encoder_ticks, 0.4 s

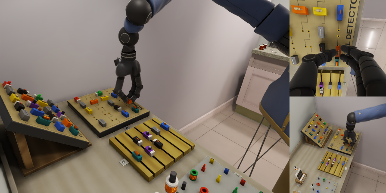R joints 120 21 -125 101 -63 23 -59, 775 -78 851, -1 -1 -100, -69 -72 2, 9, tips 0 -15 175, 15 17 178, -15 17 178. Torso joints 524. Base. Camera 666 664 1261, 4 -88 -47, -99 -8 7
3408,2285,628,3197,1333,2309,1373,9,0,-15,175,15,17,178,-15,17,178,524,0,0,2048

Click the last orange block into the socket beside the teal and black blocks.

3400,2271,624,3181,1323,2319,1375,0,0,21,153,15,-15,162,-15,-16,161,524,0,0,2048
